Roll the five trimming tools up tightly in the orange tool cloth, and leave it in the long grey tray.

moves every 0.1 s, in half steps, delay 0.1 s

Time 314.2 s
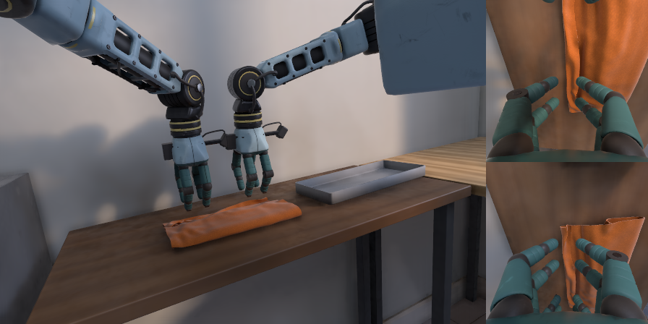C510 R506540397496599510537510408024t519480631i519520631m481520631r481480631e581463398 L475540385496599509537510408024t519520632i519480631m481480631r481521631e454457312

R504512497498500499500m500496500 L505510491498500499500t500494500m500504500r500495500
R503516495496500498500t500504500i500496500m500496500r500504500 L507516488496500500500t500495500i500505500m500504500r500495500
R504518493495500497500t500504500m500496500r500504500 L508516486494500499500t500496500i500505500m500504500r500495500
R504518493494500499500i500496500m500496500r500504500 L508518486494500499500t500496500m500504500r500495500
R504518493494500499500t500504500i500496500m500496500r500504500 L505518487495500497500i500504500m500504500r500496500
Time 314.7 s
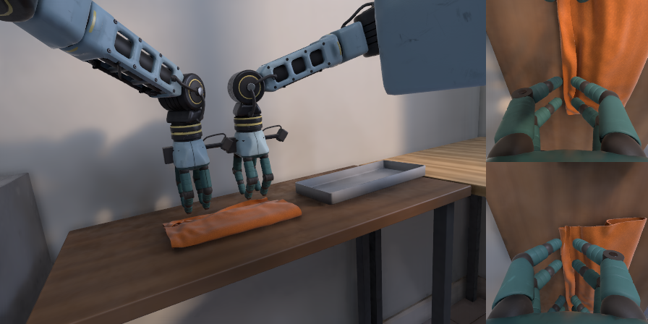C510 R506542396497600508537509408013t519486631i519515631m481515631r481485631e580464398 L476542383497600508538508408009t519512631i519486631m481485631r481514631e454458313

R504518493m500496500r500504500 L504520489t500499500i500501500m500501500r500499500
R504520493i500496500 L505520491t500496498i500506498m500506498r500493497
R506522494t500502499i500496498m500495498r500505498 L505522491t500499500i500501500m500502500r500499500
R505522496t500504498i500493497m500493497r500507497 L506520494t500499500i500502500m500501500r500498500
R503516499t500503499i500496498m500496498r500504498 L503514499t500501500i500499500r500501500
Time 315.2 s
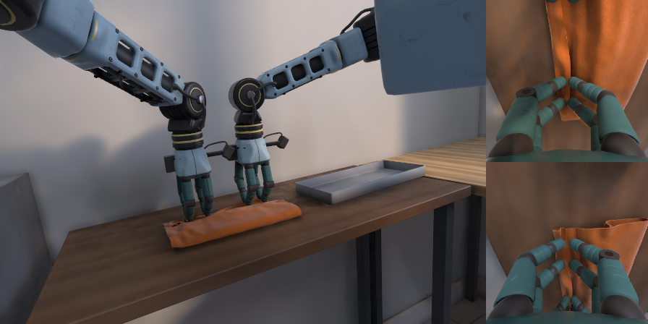C510 R506546395498600505537506407004t519490630i519510630m481510631r481490630e580467398 L476546382498600505538506408000t519508630i519492630m481490630r481508630e454460313

R501508503498500499500t500497501i500503501m500503501r500497501 L501508503497500501500t500504500i500496500m500496500r500504500
R499502506496500498500t500493502i500507503m500508502r500493502 L500502504496500500500t500506501i500494501m500495501r500506501
R499500506t500491501i500510502m500510502r500490502 L499500506t500507501i500493501m500494501r500508501
R499500506496500500500t500492501 L499500506496500498500t500506501i500494501m500495501
R499500506t500492501i500507501m500507501r500493501 L498500508t500507500i500494500m500495500r500506500
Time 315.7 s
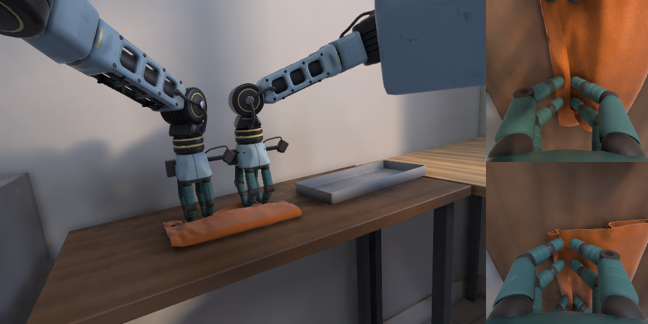C510 R506548396499600504537504407009t519487631i519512631m481512631r481488631e579468397 L476548382498600504538504407010t519513631i519487631m481486631r481513631e455461314

R498500508t500492500i500505500m500505500r500495500 L499500506498500499500t500507500i500495500m500495500r500507500
R498500508498500499500t500490500i500506500m500506500r500494500 L499500506498502499500t500508500i500495500m500495500r500508500
R500500509t500491500 L498500508t500508500i500496500m500495500r500509500
R499500506498500499500t500490500i500506500m500506500r500494500 L498500508498500499500t500509500i500494500m500494500r500510500
R499500506 L499500506t500507500r500508500
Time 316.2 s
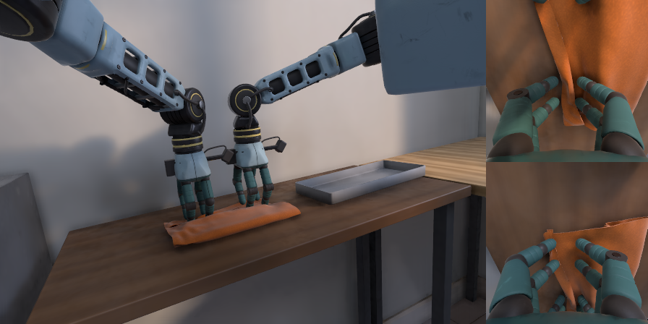C510 R505548397499600502537502407029t519476631i519521631m481521631r481479631e579469396 L476548384499600502537502407028t519523631i519479631m481479631r481522631e455461315

R499500506t500492500i500506500m500506500r500493500 L499500506t500508500i500494500m500495500r500509500
R500500509r500493500 L499500506m500496500r500507500
R501498507498500499500t499494501i500506500m500506500r500494500 L499498506t500507500i500495500m500495500r500508500
R501498507t500500501i500504500m500505500 L499498506499500502500
R499498506t500501500i500505500m500508500r500496500 L499498506t500506500i500495500m500495500r500507500
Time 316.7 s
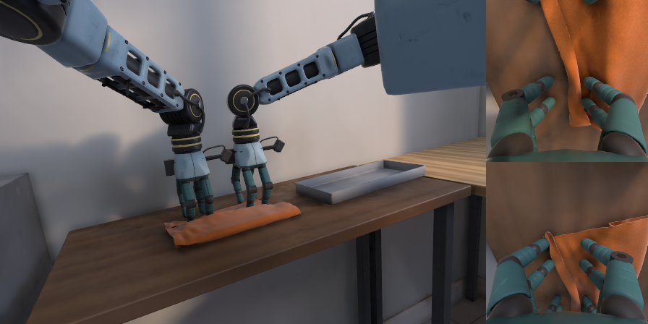C510 R505548399500600502537502407046t519466631i519528631m481528631r481471631e578469396 L475548385500600501538501407044t519533631i519472631m481472631r481532631e456462317

R499500506m500505500 L499500506m500496500r500501500
R499500506t500498500i500505500m500505500r500495500 L499500506500500500500t500502500i500494500m500494500r500501500
R499498506t500498500i500504500 L499498506t500499500r500499500
R499498506 L499498506t500498500
Lt500497500r500499500
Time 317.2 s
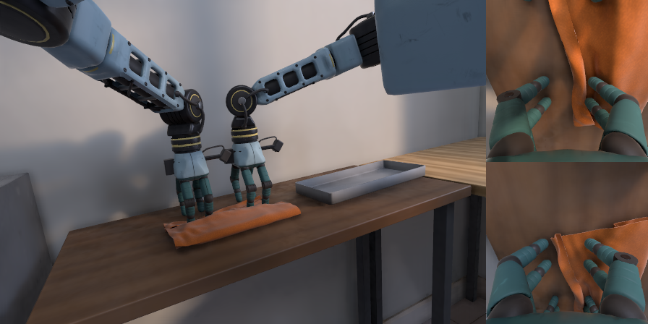C510 R504548400500600501537501407052t519466631i519533631m481534631r481467631e577470395 L474548386499600501538501407055t519538631i519467631m481467631r481537631e457462318

R501496503 L501496503500500500500t500499500
R502482501 L502482501t500499500
R500464500 L500464500e499480502
R502450501 L499450502
R502446501 L499446502498500499500
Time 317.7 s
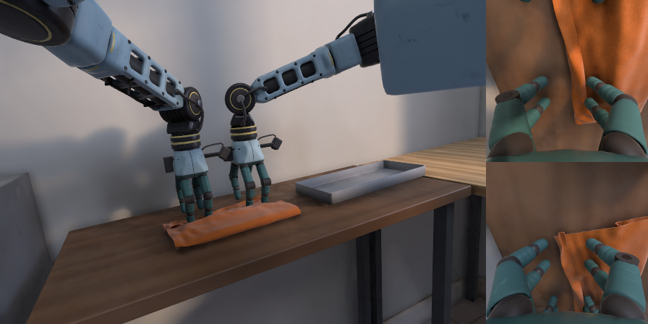C510 R504546401500600501537501407054t519465631i519535631m481535631r481465631e577469396 L474546387500600501537501407055t519536631i519464631m481465631r481536631e457461318

R502460501498500499500 L502460501
hold
hold
hold
hold
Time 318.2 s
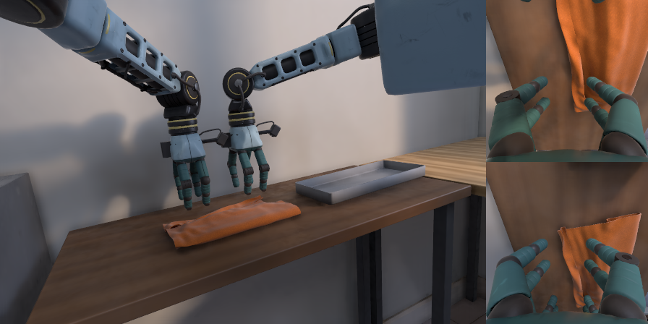C510 R504539402500600500537500407054t519465631i519535631m481535631r481465631e578466396 L474540388500600500537500407055t519535631i519464631m481465631r481536631e457458318

R507494483t500494500i500506500m500506500r500494500 L483490493500472500500t500506500i500494500m500494500r500505500
R510490469t500482500i500518500m500518500r500482500 L466484488500442500500t500515500i500486500m500485500r500514500
R512486457t500482500i500518500m500518500r500482500 L451478482500418500500m500486500
R512484449 L444476481500408500500t500509500
R508484448 L449476481499404502500
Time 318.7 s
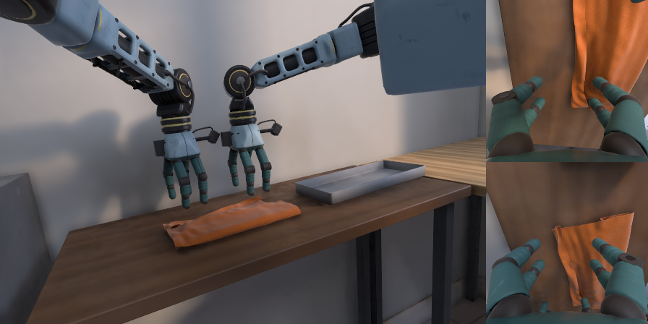C510 R505538398500600500537500407081t519450631i519548631m481548632r481452631e579465397 L470538386501600500557500418076t519547631i519455632m481454632r481546631e455457315

R505486446t500499500 L454480484499404502500e491486484
R499490444500498500500 L464484487499404502500
R492492443500496500500 L475488491502404501500
R484496446500494500500 L486492492502402501500i500499500
R477500446 L492496493500402500500
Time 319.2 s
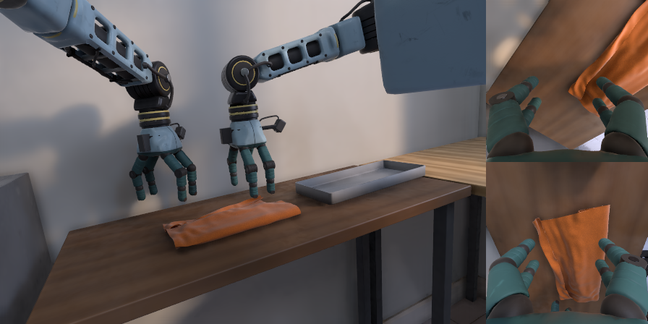C510 R505536388500600501538501407092t519446631i519553631m481554631r481446631e579463397 L461534384500600500595500469083t519550631i519451631m481450631r481550631e453455311

R472502446500494500500 L497498494500404500500
R470504447499494502500 L500498496500408500500
R469504449499492502500 L502498496500432500500
R470506451
R479516463500496500500
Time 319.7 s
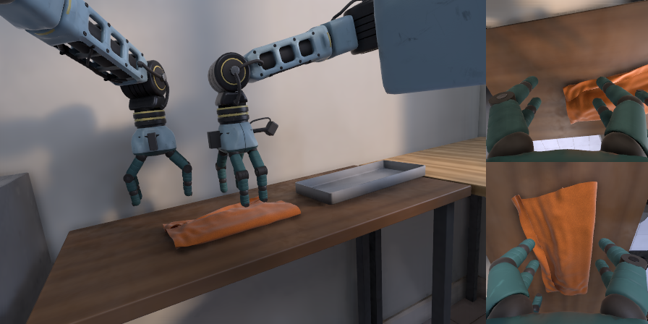C510 R499536378500600501542500409092t519446631i519554631m481554631r481446631e572464393 L460534383500600500595500531084t519550631i519450631m481450631r481550631e452454310

R489526478
R498536492
R501542498
R503544499
R503542499t500504500i500497500m500496500r500504500
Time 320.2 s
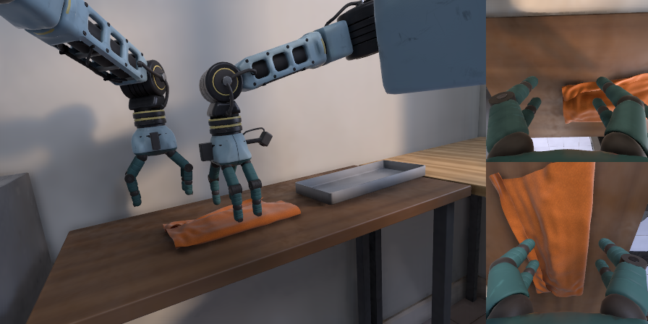C510 R496542373501600500543500410092t519446631i519554631m481554631r481446631e569467389 L460534383500600500593500538084t519550631i519450631m481450631r481550631e453454310

R503530499i500494501m500495501r500506501
Ri500497500m500497500r500503500
Rt500504501i500493501m500494501r500506501
Rt500501500i500501500m500501500r500499500
R504500497t500504500i500495500m500496500r500505500
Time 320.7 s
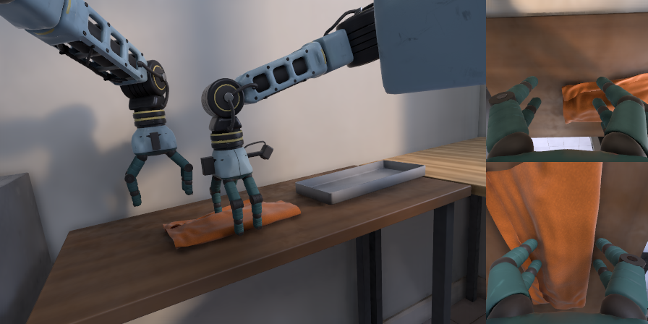C510 R496547373500600501543500410083t519450631i519549631m481550632r481451631e568470388 L460534383500600500593500537084t519550631i519450631m481450631r481550631e452454310

Rt500505500i500493500m500494500r500507500
R506498489t500504500i500494500m500495500r500505500
R510498482500502500500t500503500r500504500
R511498476500504500500
R513500473500506500500r500502500
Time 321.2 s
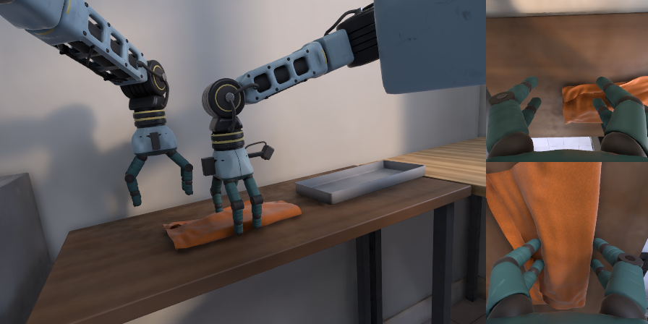C510 R497547372500600501543500410073t519455631i519544632m481545632r481455632e568470388 L460534383500600500593500537084t519550631i519450631m481450631r481550631e452454310

R513500473i500499500
R513500473500506500500m500500499r500501500
R513498473t500501500
R513498473499506502500
R514498471
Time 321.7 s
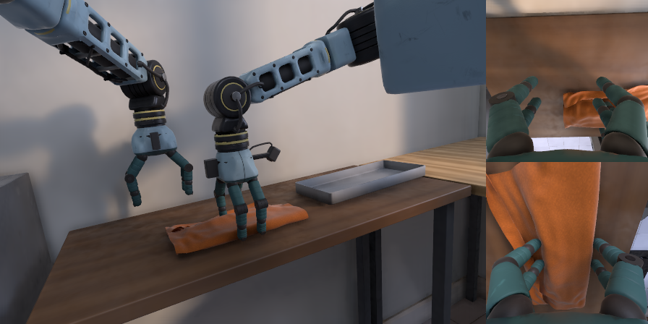C510 R499547367500600501540501408073t519455631i519545631m481546631r481455632e568469389 L460534383500600500593500537084t519550631i519450631m481450631r481550631e452454310

R513500473500504500500
R511500481498504499500r500501500
R507498488i500499500
hold
hold
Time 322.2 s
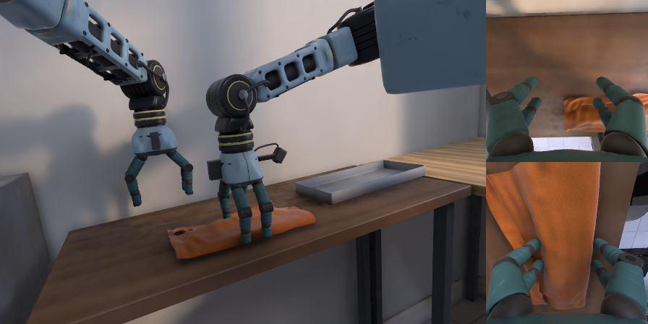C510 R501547363500600501537500407074t519455631i519545631m481546631r481455632e569469389 L460534383500600500593500537084t519550631i519450631m481450631r481550631e453454310

hold
R502500501i500500499
R501500503
R500500504t500499500r500500499
R499498506t500500499i500499500m500499500r500499500
R501498507t500504500i500492501m500492501r500506500
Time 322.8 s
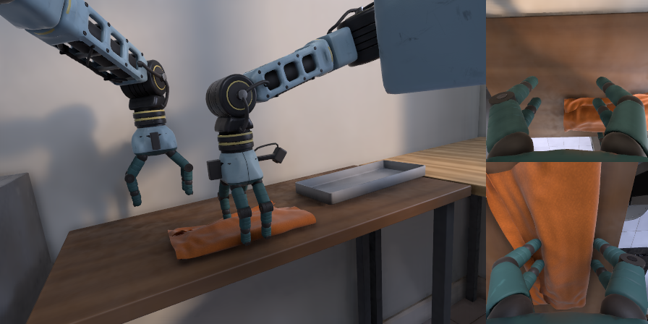C510 R500547363500600500537500407074t519455631i519545631m481546631r481455631e569469389 L460534383500600500593500537084t519550631i519450631m481450631r481550631e453454310

R501498507t500509500i500486500m500486500r500512500
R501500507t500512500i500482499m500481499r500517499
R501500507i500484499m500484499r500515499
R500504509i500486499m500486499r500513499
R498502508t500509499i500488498m500488498r500512498
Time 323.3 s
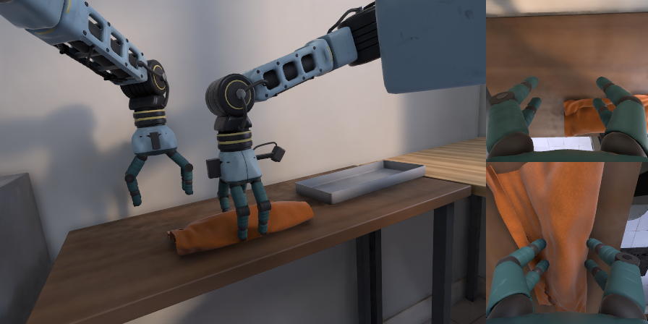C510 R500547364500600500537500407057t519463631i519536631m481536631r481463631e569469389 L460534383500600500593500537084t519550631i519450631m481450631r481550631e453454310

R499500506t500504499i500496499m500496499r500505499
R500498504t500499500i500503500m500503500r500498500
Rt500495501i500508501m500507501r500494501
R501500503t500494501i500509501m500507501r500493501
Ri500506501
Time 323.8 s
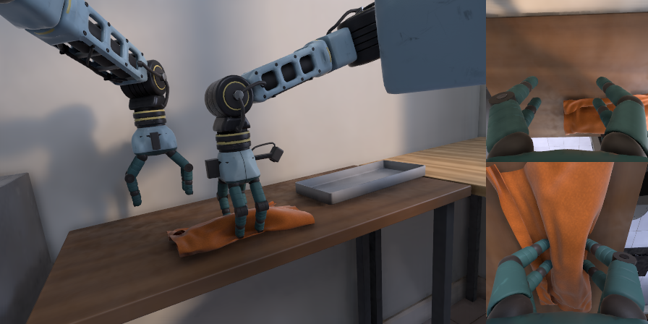C510 R499547366500600500537500407047t519467631i519530630m481531630r481469630e569469389 L460534383500600500593500537084t519550631i519450631m481450631r481550631e453454310

Rt500499500r500498500
hold
hold
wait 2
R502498501t500503500i500496500m500496500r500504500
R503498504t500507499i500490499m500490499r500510499
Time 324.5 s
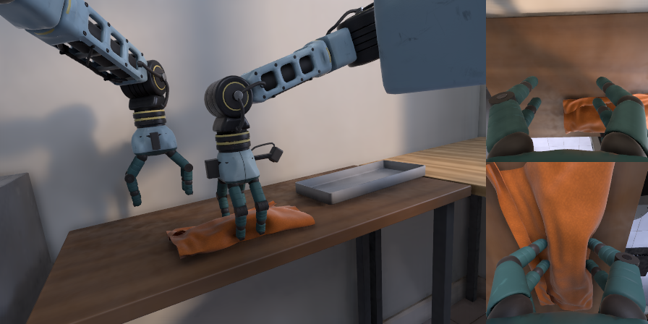C510 R499547366500600500537500407056t519464631i519536631m481536631r481464631e569469389 L460534383500600500593500537084t519550631i519450631m481450631r481550631e453454310

R501498507t500511498i500484497m500484497r500516497
Rt500511498i500483497m500483497r500516497
R500500504t500509499
Rt500504500i500493499m500492499r500507499
Rt500503500i500497500m500496500r500503500
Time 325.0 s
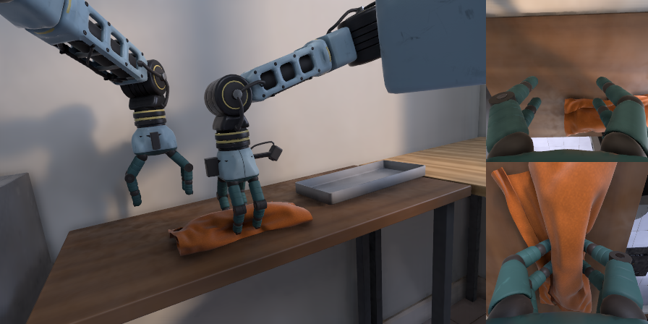C510 R499547367500600500537500407028t519477629i519520629m481521629r481479629e569469389 L460534383500600500593500537084t519550631i519450631m481450631r481550631e453454310

Rt500501501i500500501r500501501
R503500499t500501501i500501501m500500501r500500501
Ri500501501r500500501
hold
hold
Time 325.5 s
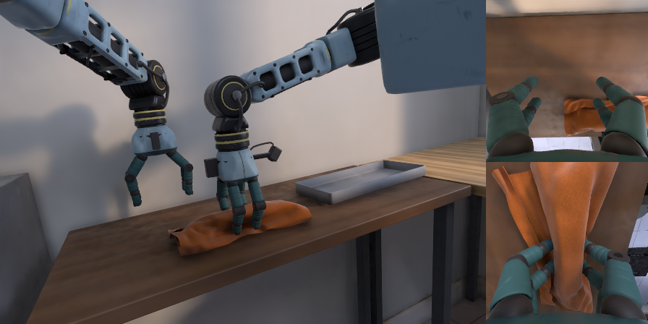C510 R499547367500600500537500407028t519477631i519521630m481522630r481478630e569469389 L460534383500600500593500537084t519550631i519450631m481450631r481550631e453454310

hold
hold
Ri500501500m500500501r500500501
hold
hold
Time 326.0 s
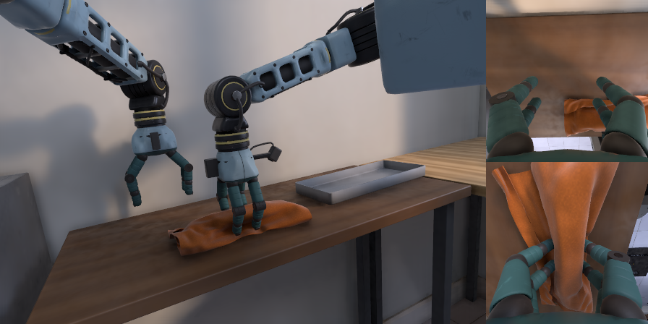C510 R499547367500600500537500407029t519477631i519522630m481523631r481477631e569469389 L460534383500600500593500537084t519550631i519450631m481450631r481550631e453454310

Rm500499500r500501500
hold
hold
hold
hold
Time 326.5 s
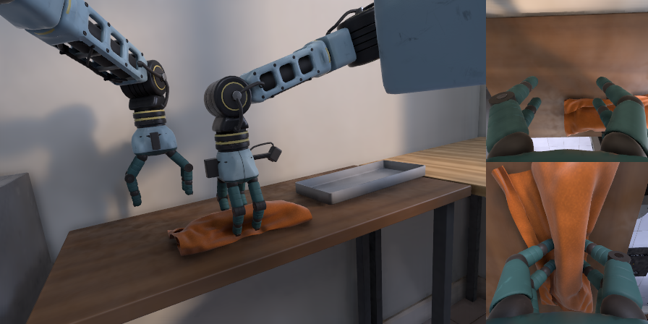C510 R499547367500600500537500407030t519477631i519523631m481523631r481477631e569469389 L460534383500600500593500537084t519550631i519450631m481450631r481550631e452454310

hold
hold
hold
hold
hold
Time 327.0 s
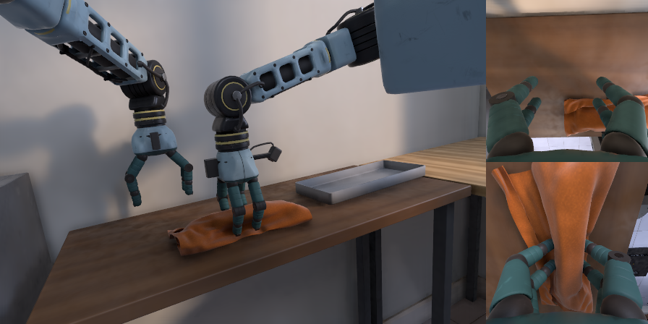C510 R499547367500600500537500407030t519477631i519523631m481523631r481477631e569469389 L460534383500600500593500537084t519550631i519450631m481450631r481550631e452454310

hold
hold
hold
hold
hold
hold
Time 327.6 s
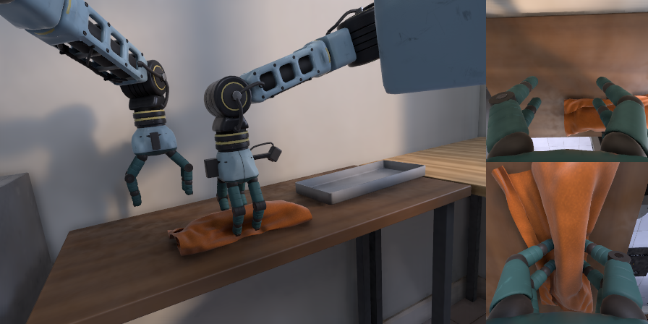C510 R499547367500600500537500407030t519477631i519523631m481523631r481477631e569469389 L460534383500600500593500537084t519550631i519450631m481450631r481550631e452454310

hold
hold
hold
hold
hold
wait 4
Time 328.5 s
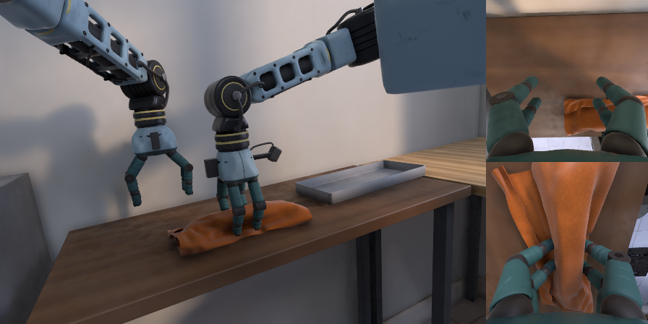C510 R499547367500600500537500407030t519477631i519523631m481523631r481477631e569469389 L460534383500600500593500537084t519550631i519450631m481450631r481550631e452454310

Rt500499500m500500499r500500499
Rt500496501i500504501m500503500r500497500
Rt500492501i500508501m500508500r500492500
Rt500491500i500510500m500509500r500491500
hold
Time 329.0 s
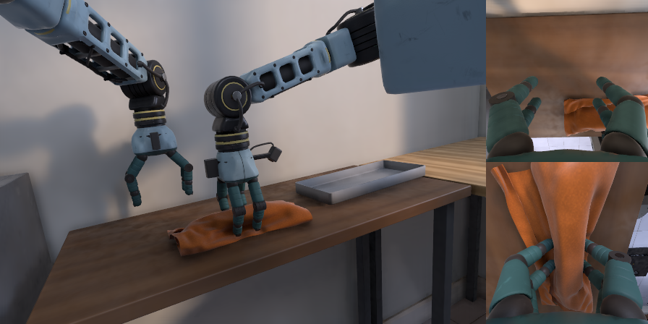C510 R499547367500600500537500407036t519473631i519526631m481526631r481474631e569469389 L460534383500600500593500537084t519550631i519450631m481450631r481550631e452454310

Ri500504500
Rm500502500r500498500
hold
hold
hold
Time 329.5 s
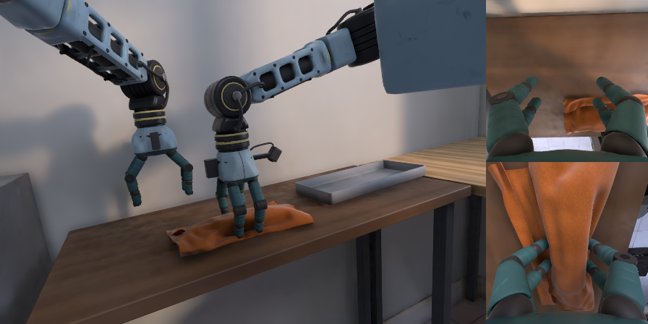C510 R499547367500600500537500407050t519467631i519533631m481533631r481467631e569469389 L460534383500600500593500537084t519550631i519450631m481450631r481550631e453454310

L511500501t500495500i500504500m500504500r500494500
L530502507499498502500e512498520
L551506514499496502500t500495500m500504500e519494528
L566510520t500499500i500500499m500501500r500498500
R503498499504500502500t500501500 L573512522500494500500t500496500i500505500m500506500r500494500
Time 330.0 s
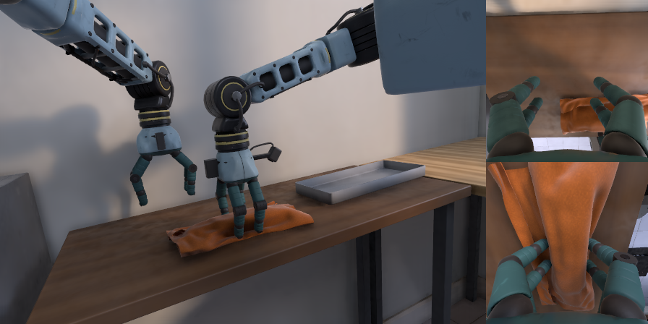C510 R499547367500600500537500407050t519467631i519533631m481533631r481467631e569469389 L463534384500600500592500538076t519546631i519453631m481453631r481545631e454454312

R504496497507500504500 L574512522t500499500i500501500m500501500r500498500
R505496496513500505500 L574510522501494498500t500496500i500505500m500505500r500494500
R505494496515500506500 L574510522t500501500i500501500m500500499r500502500
R503494495517500507500 L574510522500494500500
R503494495517500507500 L574512522i500499500m500499500
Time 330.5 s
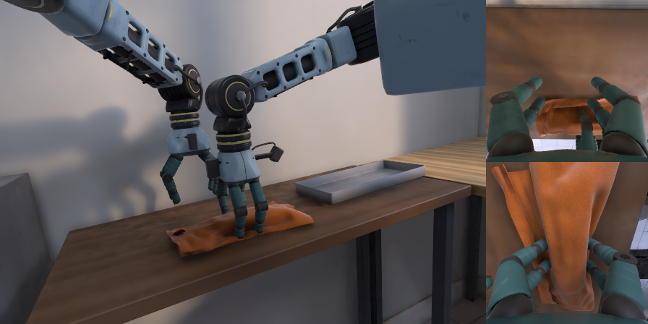C510 R499547367498600505537506407050t519468631i519533631m481533631r481467631e568468389 L476537388500600500591500541069t519542631i519457631m481457631r481541631e458454319

R503494495517500507500 L566510520502496501500
R504496497 L546506512
L527502505
L511500501
hold
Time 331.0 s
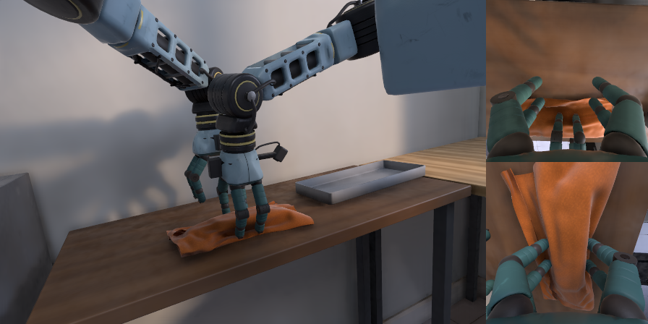C510 R499546366494599514537516408049t519468631i519533631m481533631r481467631e568466389 L487539392500600500590500543072t519544631i519456631m481456631r481544631e463455325

hold
hold
L509508484498498499500
L515516469496498498500
L519524458495498497500
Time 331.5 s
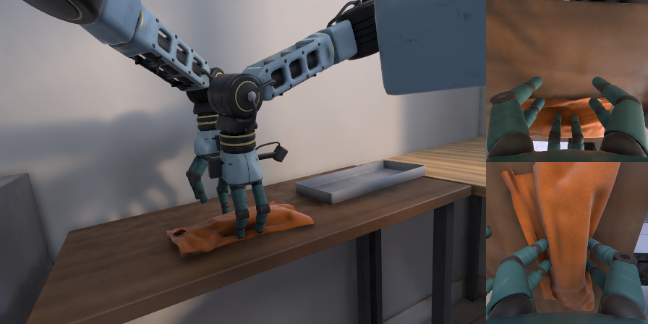C510 R499546366494599515537516408049t519468631i519533631m481533631r481467631e568466389 L488539391500600500590500544072t519544631i519456631m481456631r481544631e463455325

L520528456495498497500
L516530466
L512532474
L508532486497500501500
L505530491
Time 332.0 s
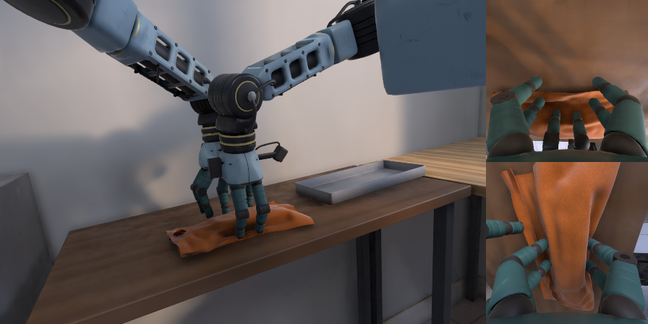C510 R499546366494599515537516408049t519468631i519533631m481533631r481467631e568466389 L491544385501600498590500545072t519544631i519456631m481456631r481544631e461457323

L502522496
hold
L499504506
L498502512
L494502519500500500500
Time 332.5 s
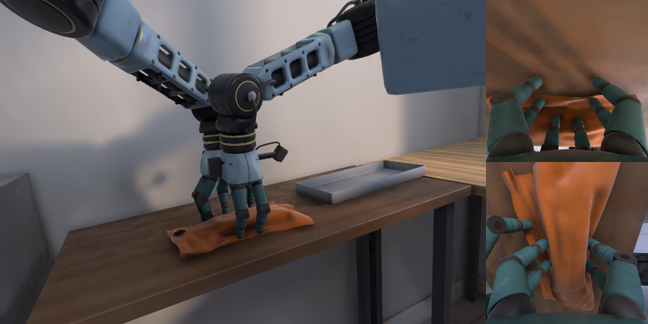C510 R499546366494599515537516408049t519468631i519533631m481533631r481467631e568466389 L491548384501600497590500545072t518544631i519456631m481456631r481544631e462459324

L492502523
L492502523
L492502523
L491502525
L493502526r500501501
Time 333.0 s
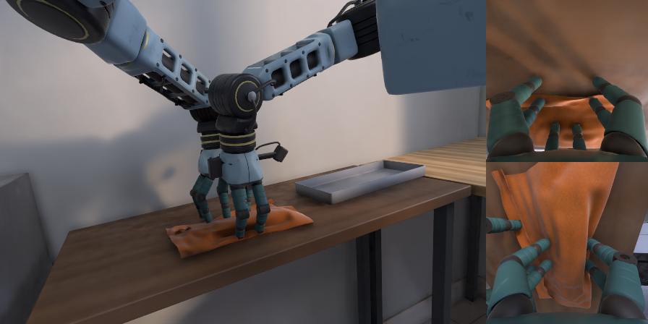C510 R499546366494599515537516408049t519468631i519533631m481533631r481467631e568466389 L489548388502600497590500545072t518544631i519456631m481456631r481544631e464461326

L493502526t500499500
L492502523
hold
L497502510
Lr500499500
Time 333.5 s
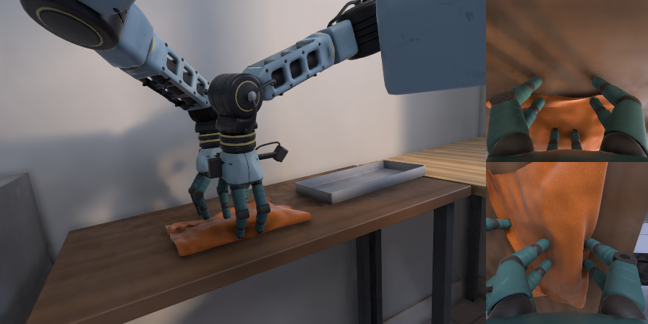C510 R499546366494599515537516408049t519468631i519533631m481533631r481467631e568466389 L488548393502600497590500545072t518544631i519456631m481456631r481545631e466462328

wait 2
Lm500499500r500499500
Lt500501500i500501500
hold
L500500504504500502500
L498500508507500504500r500499500
L496500511509500505500
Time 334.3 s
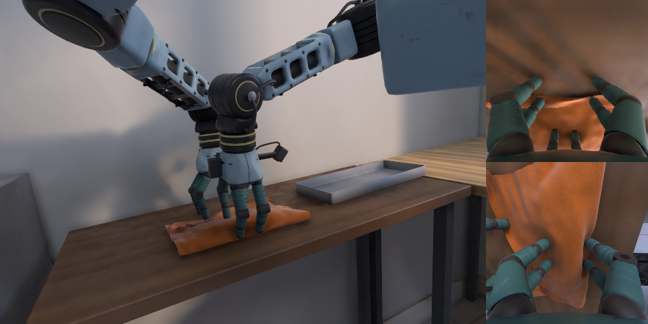C510 R499546366494599515537516408049t519468631i519533631m481533631r481467631e568466389 L488548394502600497590500545072t518544631i519456631m481456631r481544631e466462328

L495500513511500506500
L494500515511500504500
Rr500501500 L494500515511500504500
L494500515511500504500
L497500514511500506500m500501500e504492505
